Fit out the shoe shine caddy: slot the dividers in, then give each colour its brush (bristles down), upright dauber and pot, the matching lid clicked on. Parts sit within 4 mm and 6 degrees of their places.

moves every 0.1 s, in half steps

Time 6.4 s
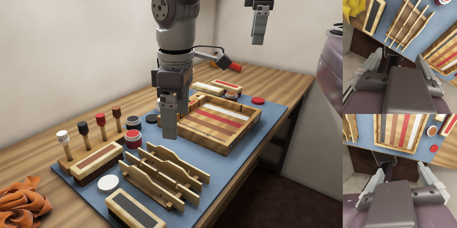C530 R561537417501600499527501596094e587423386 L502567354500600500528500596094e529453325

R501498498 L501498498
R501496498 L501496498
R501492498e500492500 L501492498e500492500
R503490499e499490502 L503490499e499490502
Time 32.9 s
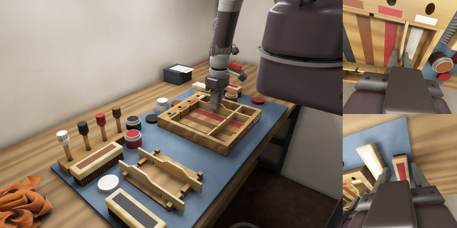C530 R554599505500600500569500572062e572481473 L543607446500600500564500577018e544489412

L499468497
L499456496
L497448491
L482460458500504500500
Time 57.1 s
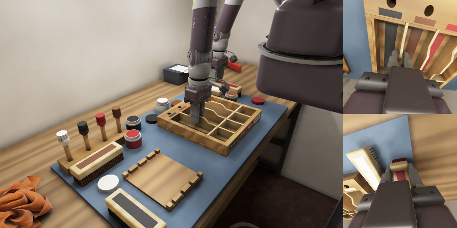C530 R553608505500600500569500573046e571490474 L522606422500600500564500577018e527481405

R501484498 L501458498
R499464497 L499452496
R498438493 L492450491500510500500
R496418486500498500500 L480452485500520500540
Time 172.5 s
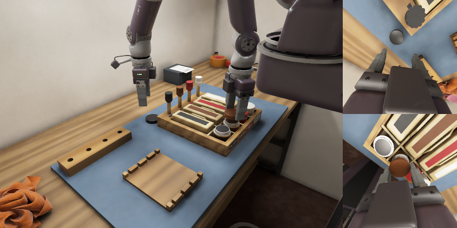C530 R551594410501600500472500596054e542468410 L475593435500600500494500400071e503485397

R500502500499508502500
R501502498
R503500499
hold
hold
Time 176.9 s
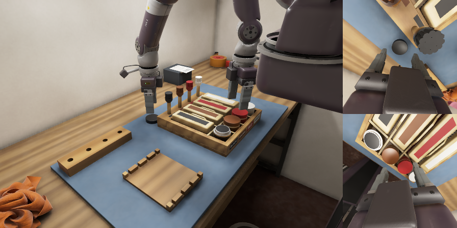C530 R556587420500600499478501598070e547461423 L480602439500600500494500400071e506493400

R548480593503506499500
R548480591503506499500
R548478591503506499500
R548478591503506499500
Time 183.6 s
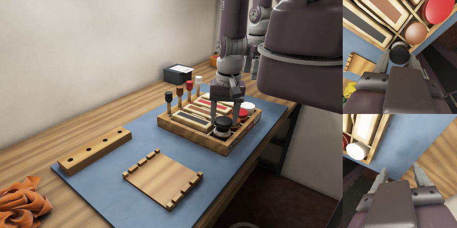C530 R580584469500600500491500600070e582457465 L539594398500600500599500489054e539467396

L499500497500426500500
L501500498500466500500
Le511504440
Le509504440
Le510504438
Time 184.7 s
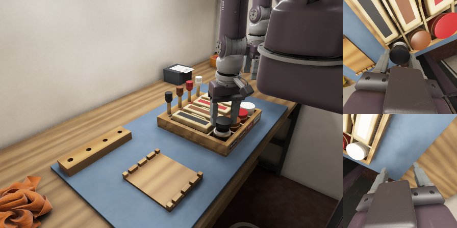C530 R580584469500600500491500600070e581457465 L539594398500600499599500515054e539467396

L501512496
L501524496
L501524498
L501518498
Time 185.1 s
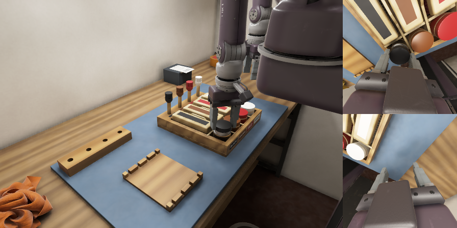C530 R580584469500600500491500600070e581457465 L539598398500600499599500515054e538471398

L501514496
L501512496
L501510496
L501510498
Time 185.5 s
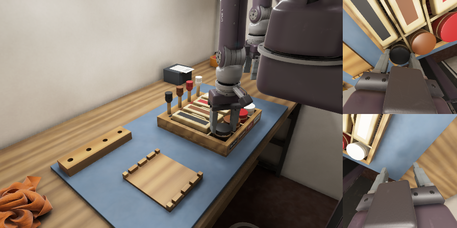C530 R580584469500600500491500600070e581457465 L539601397500600500599500515054e538474398

hold
L501506498
L501498498
L501488496
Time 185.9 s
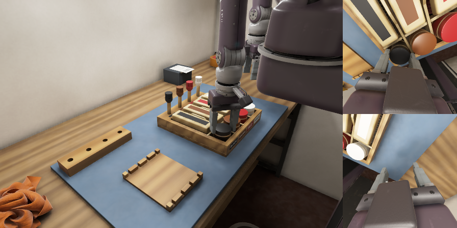C530 R580584469500600500491500600070e581457465 L539601397500600499599500515054e538474398

hold
L501494496
L501496498
hold
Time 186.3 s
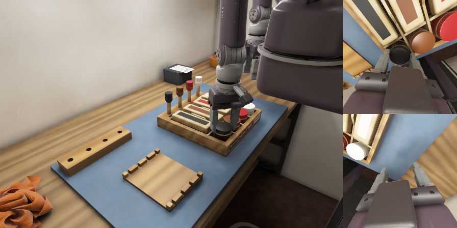C530 R580584469500600500491500600070e582457465 L539600397500600499599500515054e539473398

hold
hold
L499504497
L499508497
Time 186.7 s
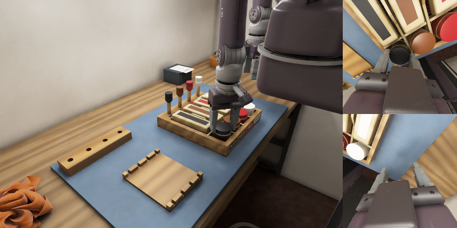C530 R580584469500600500491500600070e582457465 L539600397500600499599500515054e538473398

hold
L499500496502500501510
L499498497502500501504
L501498498
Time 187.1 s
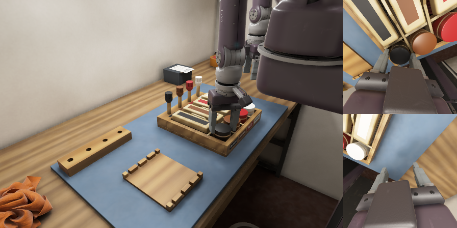C530 R580584469500600500491500600070e582457465 L539601397500600500599500515057e538474398

hold
L501498498
L499484497
L499466496
L497440491500502500500
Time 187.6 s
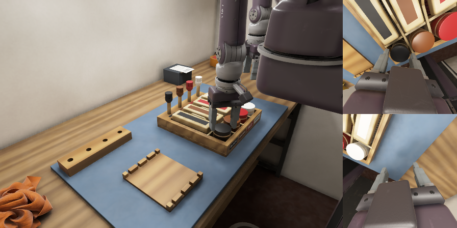C530 R580584469500600500491500600070e581457465 L539598397500600500599500515058e538470397

L490426480500504500512
L468444450500506500500
L447472424498508499500
L430490417498508499500
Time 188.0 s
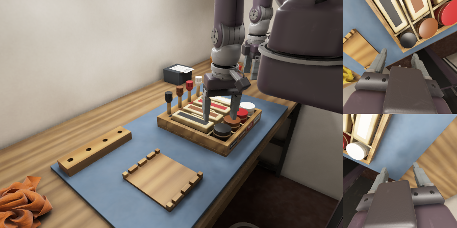C530 R580584469500600500491500600070e581457465 L532585388501600500599499510070e531459388

L420494422499510502500
L413486438499510502500
L407474455497508501500
L406458474497496503500
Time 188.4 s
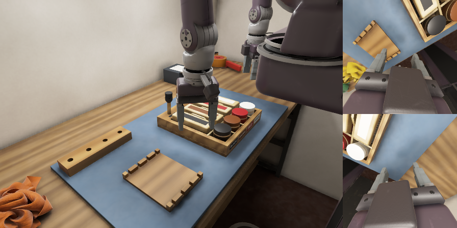C530 R579584469500600500491500600070e582457465 L515583375501600501600499504070e512455373

L409454489499486504500
L421486498499484502500
L437524499500486500500
L463536498
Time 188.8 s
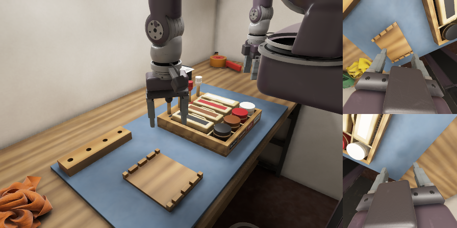C530 R580584469500600500491500600070e582457465 L495579373501600500599499513070e504453366

L486532498
L499518496
L503504497
hold
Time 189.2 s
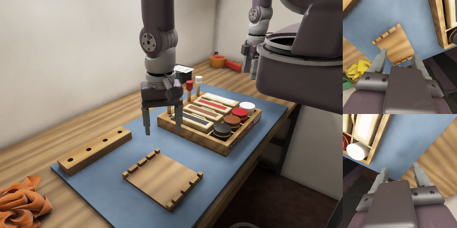C530 R580584469500600500491500600070e582457465 L494584373500600500599500514070e502458367

hold
hold
hold
hold
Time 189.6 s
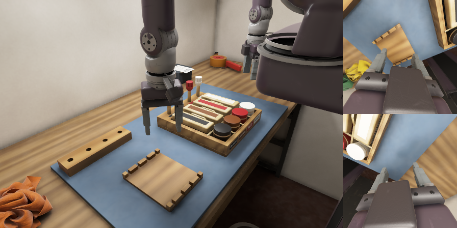C530 R580584469500600500491500600070e582457465 L494584373500600500599500514070e502458367

hold
hold
hold
hold
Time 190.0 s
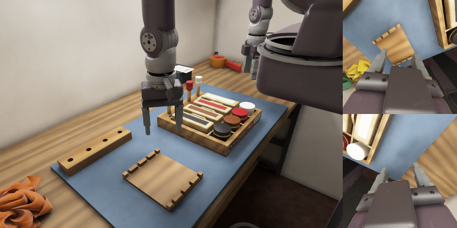C530 R580584469500600500491500600070e582457465 L494584373500600500599500514070e502458367

hold
hold
hold
hold
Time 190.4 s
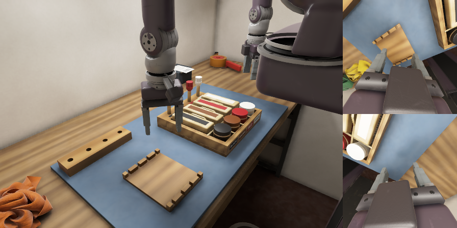C530 R580584469500600500491500600070e582457465 L494584373500600500599500514070e502458367

done
